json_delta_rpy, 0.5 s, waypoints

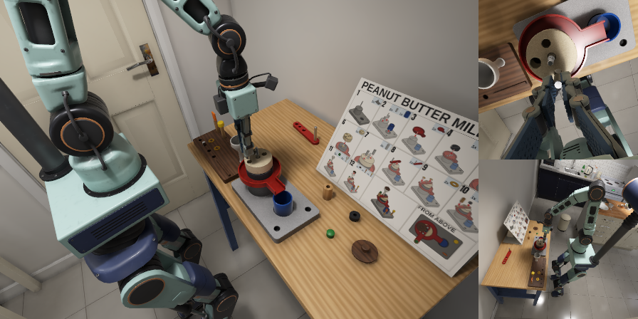R 332 -113 194, 0 0 -100, -23 -97 -1, 11. Base. Camera 50 -575 640, 36 65 -67, 79 -59 -16

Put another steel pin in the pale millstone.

{"arm": {"position": {"x": 0.8, "y": -0.7, "z": -5.9}, "rotation": {"roll": -0.4, "pitch": -0.1, "yaw": 0.2}, "grip": 0.05}, "base": {"forward": 0.4, "left": 0.0, "turn_left": 0.0}}
